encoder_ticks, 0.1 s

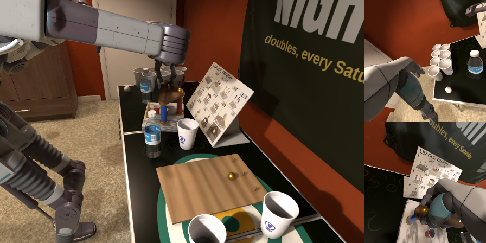R joints 99 -8 -98 91 46 -108 127, 586 281 182, 1 -1 -100, 86 -51 2, 25, tips 23 36 153, 35 80 154, 9 82 155. L joints -15 31 62 143 48 -90 22, 314 581 284, 2 2 -100, -87 -50 -3, 119, tips 21 14 152, 30 -130 154, 6 -130 154. Torso joints 476. Base. Camera 333 -846 624, 26 81 -52, 96 -28 5
3175,1963,928,3079,2576,815,3498,25,23,36,153,35,80,154,9,82,155,1877,2403,2751,3674,2591,1026,2294,119,21,14,152,30,-130,154,6,-130,154,476,0,0,2048

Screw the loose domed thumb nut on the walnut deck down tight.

3148,2050,950,3184,2453,968,3213,35,22,31,153,34,86,154,9,85,155,1877,2403,2751,3674,2590,1026,2294,119,21,14,152,30,-130,154,6,-130,154,476,0,0,2048
